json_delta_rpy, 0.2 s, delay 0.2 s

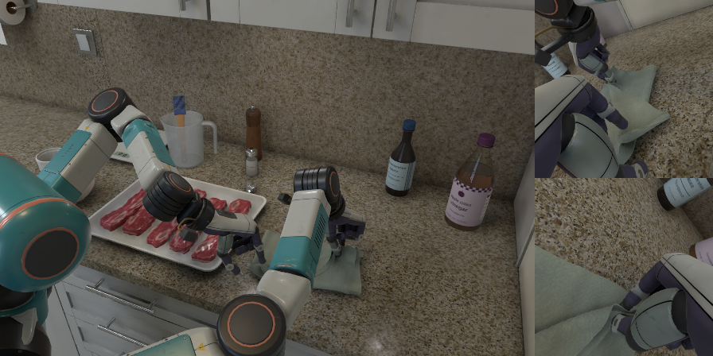R 708 38 35, -1 -25 -97, 86 50 -14, 0, tips 17 47 121, 17 61 122, 7 34 72, -8 28 64, -17 31 56. L 494 38 72, 16 -20 -97, -99 -1 -17, 22, tips 15 -19 122, 15 -76 123, 6 -37 87, -9 -32 78, -18 -32 70. Camera 281 -597 698, 31 79 -53, 93 -37 0

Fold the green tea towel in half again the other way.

{"right": {"position": {"x": -1.5, "y": -1.7, "z": 0.2}}, "left": {"position": {"x": -1.5, "y": -1.2, "z": 0.2}, "rotation": {"roll": 0.0, "pitch": 0.0, "yaw": -0.2}}}
